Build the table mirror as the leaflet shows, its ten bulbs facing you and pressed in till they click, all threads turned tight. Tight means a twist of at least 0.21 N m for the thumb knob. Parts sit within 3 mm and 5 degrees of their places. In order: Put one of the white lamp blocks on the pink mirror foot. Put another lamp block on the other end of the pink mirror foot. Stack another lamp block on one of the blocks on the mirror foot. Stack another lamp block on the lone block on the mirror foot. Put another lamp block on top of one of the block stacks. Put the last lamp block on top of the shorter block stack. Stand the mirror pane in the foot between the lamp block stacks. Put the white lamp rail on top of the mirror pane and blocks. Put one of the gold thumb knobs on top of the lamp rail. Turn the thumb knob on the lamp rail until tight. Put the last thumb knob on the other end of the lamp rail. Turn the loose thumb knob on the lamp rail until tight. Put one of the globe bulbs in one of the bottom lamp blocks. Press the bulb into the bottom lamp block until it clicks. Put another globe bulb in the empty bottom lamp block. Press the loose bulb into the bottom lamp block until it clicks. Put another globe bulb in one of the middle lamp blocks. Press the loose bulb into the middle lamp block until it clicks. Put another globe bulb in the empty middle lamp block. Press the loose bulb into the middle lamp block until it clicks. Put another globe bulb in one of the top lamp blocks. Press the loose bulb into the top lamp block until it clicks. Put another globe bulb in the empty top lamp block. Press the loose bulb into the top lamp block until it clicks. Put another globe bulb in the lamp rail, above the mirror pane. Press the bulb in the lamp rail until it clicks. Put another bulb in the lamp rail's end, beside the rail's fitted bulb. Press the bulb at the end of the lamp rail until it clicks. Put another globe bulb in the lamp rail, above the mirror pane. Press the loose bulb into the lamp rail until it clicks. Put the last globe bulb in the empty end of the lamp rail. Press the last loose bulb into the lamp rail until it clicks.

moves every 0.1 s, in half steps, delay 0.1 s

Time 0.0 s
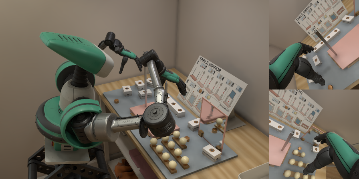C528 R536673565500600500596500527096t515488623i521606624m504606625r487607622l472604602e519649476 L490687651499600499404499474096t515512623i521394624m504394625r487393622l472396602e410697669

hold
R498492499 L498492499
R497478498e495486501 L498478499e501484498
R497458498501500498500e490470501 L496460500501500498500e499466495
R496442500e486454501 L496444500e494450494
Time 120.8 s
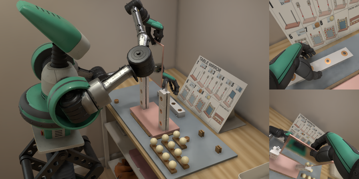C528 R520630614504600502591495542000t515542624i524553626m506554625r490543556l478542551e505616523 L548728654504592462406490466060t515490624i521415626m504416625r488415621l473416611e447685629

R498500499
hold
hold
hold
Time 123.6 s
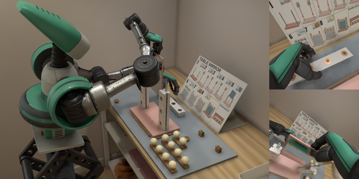C528 R520647614506600504591492541000t515542624i524553626m506554625r490543556l478542551e510624520 L548728654504592462406490466060t515490624i521415626m504416625r488415621l473416611e447685629

R497516501
R498506499499498502500
hold
hold
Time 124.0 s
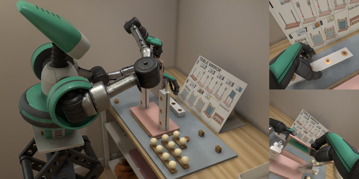C528 R520649614506600504590493542000t515542624i524553626m506554625r490543556l478542551e510625519 L548728654504592462406490466060t515490624i521415626m504416625r488415621l473416611e447685629

Rt507549464
hold
R501500498
R501504498
R501508498
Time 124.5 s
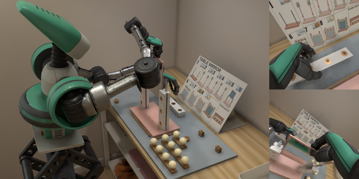C528 R520650614506600504590493542000t515542624i524553625m506554625r490543556l478542551e510625519 L548728654504592462406490466060t515490624i521415626m504416625r488415621l473416611e447685629

R501508498
R498508499
R498504499
hold
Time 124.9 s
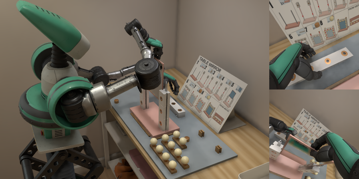C528 R520652614506600504590493542000t515542624i524553625m506554625r490543556l478542551e510626519 L548728654504592462406490466060t515490624i521415626m504416625r488415621l473416611e447685629

hold
R500510500
R500522500
R498538499
R498544499
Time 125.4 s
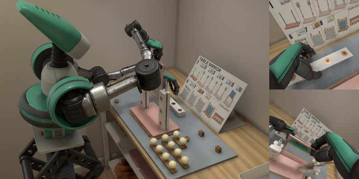C528 R520655614506600504590493542000t515542624i524553625m506554625r490543556l478542551e511628519 L548728654504592462406490466060t515490624i521415626m504416625r488415621l473416611e447685629

R498548499
R500546500
R500542500
R498532499
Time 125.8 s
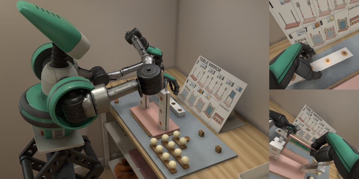C528 R520663614506600504590493542000t515542624i524553625m506554625r490543556l478542551e512632518 L548728654504592462406490466060t515490624i521415626m504416625r488415621l473416611e447685629

R498516499
hold
hold
hold
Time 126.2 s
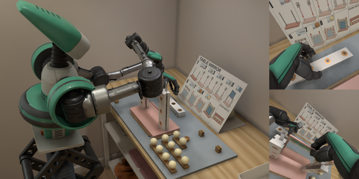C528 R520668614506600504590493542000t515542624i524553625m506554625r490543556l478542551e513634518 L548728654504592462406490466060t515490624i521415626m504416625r488415621l473416611e447685629

R500500500
R498502499i492469480
R498506499501502498500
R498506499e500498500
R498508499e500498500
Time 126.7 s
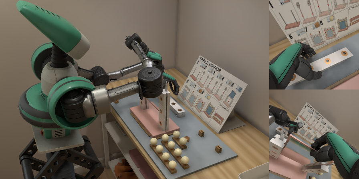C528 R520669614506600504591492542000t515542624i524553625m506554625r490543556l478542551e513635518 L548728654504592462406490466060t515490624i521415626m504416625r488415621l473416611e447685629

R498506499e500500500
R500504500e500502500
Re500500500
hold
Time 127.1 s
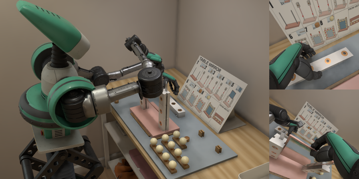C528 R520671614506600504591492541000t515542624i524553625m506554625r490543556l478542551e513635518 L548728654504592462406490466060t515490624i521415626m504416625r488415621l473416611e447685629

hold
hold
R498510499
R498524499
R498540499
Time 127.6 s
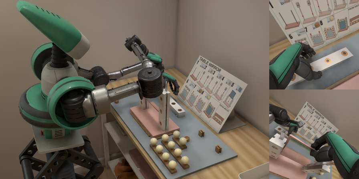C528 R520672614506600504591492542000t515542624i524553625m506554625r490543556l478542551e513636518 L548728654504592462406490466060t515490624i521415626m504416625r488415621l473416611e447685629

R501548498
R500554500
R500552500
R498540499e501512498
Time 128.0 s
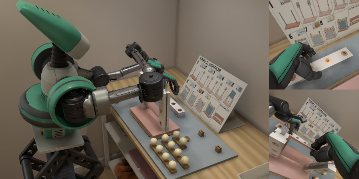C528 R520682614506600504591492541000t515542624i524553625m506554625r490543556l478542551e513641517 L548728654504592462406490466060t515490624i521415626m504416625r488415621l473416611e447685629

R500524500
R500514500
R498510499
R498504499
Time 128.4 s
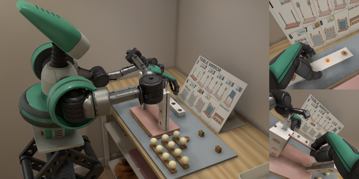C528 R520687614506600504591492541000t515542624i524553625m506554625r490543556l478542551e513642517 L548728654504592462406490466060t515490624i521415626m504416625r488415621l473416611e447685629

hold
hold
hold
Le489496519
L500498500e483490532
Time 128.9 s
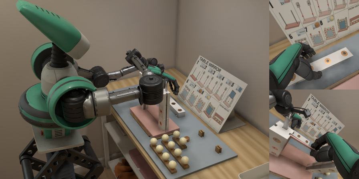C528 R520688614506600504591492542000t515542624i524553625m506554625r490543556l478542551e513642517 L548728654504592462406490466060t515490624i521415626m504416625r488415621l473416611e447684630

Le483486536
Rt507548465m498475483 Le486482531
Le486480531
Le488478530
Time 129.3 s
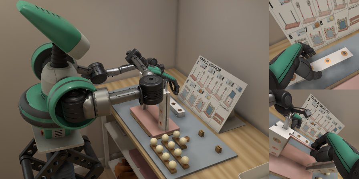C528 R520688614506600504591492542000t515542624i524553625m506554625r490543556l478542551e513642517 L548727654504592462406490466060t515490624i521415626m504416625r488415621l473416611e444681637

Le489478528
Le491478524
hold
hold
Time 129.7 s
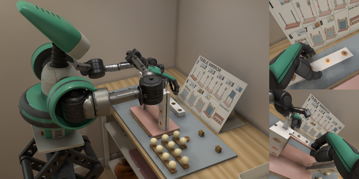C528 R520688614506600504591492541000t515542624i524553625m506554625r490543556l478542551e513642517 L548728654504592462407490466060t515490624i521415626m504416625r488415621l473416611e442677642

hold
L499510497
L499524493
L498538490
L500544491
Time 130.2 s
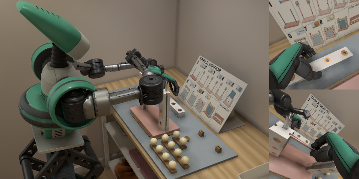C528 R520688614506600504591492541000t515542624i524553625m506554625r490543556l478542551e513642517 L548731653504592462407490466060t515490624i521415626m504416625r488415621l473416611e442678641

L500542491
L499534493
L499518497
hold
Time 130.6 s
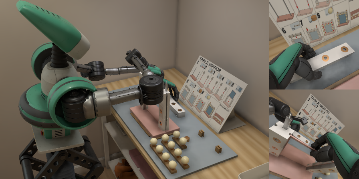C528 R520688614506600504591492542000t515542624i524553625m506554625r490543556l478542551e513642517 L548739652504592462407490466060t515490624i521415626m504416625r488415621l473416611e443680638

L501498498
hold
hold
R500500500t503528487i496483492m499487493 Lt500495500i500504500m500505500r500505500l499498498
Rt499500500i500499500m500499500
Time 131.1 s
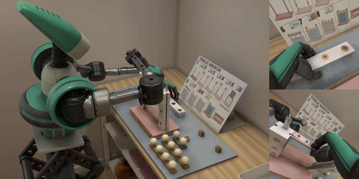C528 R520688614506600504591492542000t515542624i524553625m506554625r490543556l478542551e513642517 L548739652504592462407490466060t515490624i521415626m504416625r488415621l473416611e443680638

Rt500499500i501501500m500501500 Lt500495500i500504500m500505500r500505500
Rt500499500i503501500m500502500 Lt500496500i500505500m500505500r500505500l500503500
Rt500500499i501502499m500502499 Lt500496500i500505500m500505500r500505500l500506500
Rt500499499i500502500m500502500 Lt500496500i500505500m500505500r500505500
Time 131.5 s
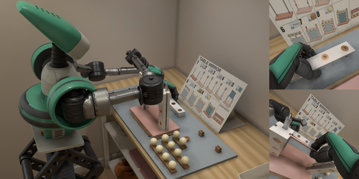C528 R520688614506600504591492541002t515538625i524555626m506556625r490543556l478542551e513643517 L548739652504592462407490466047t515484624i521422626m504423625r488422621l472417609e443680638

Rt500491499i500508500m500508500r500500503l501498502 Lt500496500i500505500m500505500r500505500l500505500
Rt500487500i500512500m500512501r500499504l501498503 Lt500496500i500506500m500499500r500505500l500505500
Rt500490500i500508499m500509500r500498507l500498506 Lt499500500i500501500m500501500r500505500l500506500
Rt500496501i500504500m500503500l500499505 Lt500489498i500505499m500503499r500501500l500506500
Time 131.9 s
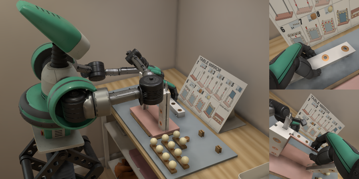C528 R520688614506600504591492541017t515531624i524563626m506563625r490542558l479540553e513643517 L548739652504592462407490466042t515483625i521426626m504426626r488427622l472423609e443680638

Rr499500503 Lt501478495i500510497m500507498r500502499
Rr500500502 Lt503470492i500514497m500508498r500504499
R500490500r500500502l500500502 L500492500t502471492i500514497r500504499
R500474500 L500478500t502471492i500515497m500508498l501502500
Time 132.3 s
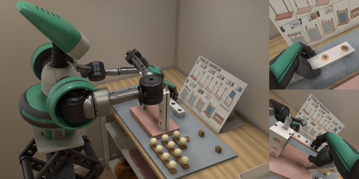C528 R520688614506600504591492542025t515527625i524567626m506567625r490541564l478539558e513642517 L548739652504592462406490466039t516481624i521427625m504427625r487427621l472429609e443680638

R506452492500498500500r500500502 L500456500i500516496m500509498
R516430475499496497500r500499501 L497434501503500499500e486482524
R531420453501492494500l501500500 L496408505507496499500t501472492e476478533
R547418434502490490500 L490386506512492497500e468476540
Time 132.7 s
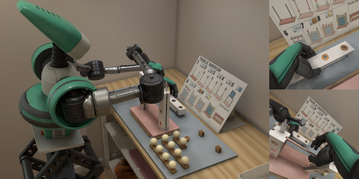C528 R522677611507600504590492543025t515527625i524567626m506567625r490540566l478539559e515637512 L548730652504593463407491466039t516480624i521427625m504427625r487428621l473429609e440678643

R555424420501486487500 L487374509519490493500e465476541
R560426415501486487500 L484368510521488492500e468470540
R560430411501484487500 L481366509522488491500
R559438408501484487500e497488395 L474368503524488487500
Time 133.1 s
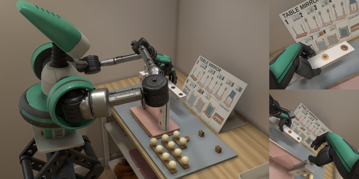C528 R534662596515599507584483551025t515527625i524567626m506567625r490540566l479539559e517633493 L545705655511596476409500458039t516480624i521427625m504427625r487428621l473429609e433673651

R559442404500484487500e489492391 L468370494527488480500
R558450399500484487500e482500392 L459372483530490474500
R558456397501484487500e475508393 L450378474531490468500
R557462394502484486500e466510393 L446384465531492462500
